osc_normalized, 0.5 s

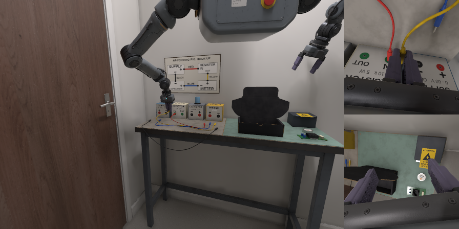R 288 -457 347, 37 20 -91, 1 -98 -21, 94. L 485 339 81, 29 -9 -95, 30 95 0, 10. Base. Camera -731 231 324, 97 7 -22, 7 -100 -3

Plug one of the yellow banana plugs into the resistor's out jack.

[0.000, 0.000, 0.000, 0.000, 0.000, 0.000, -1.00, -0.114, -0.468, -0.108, 0.000, 0.000, 0.000, 1.00, 0.000, 0.000, 0.000]
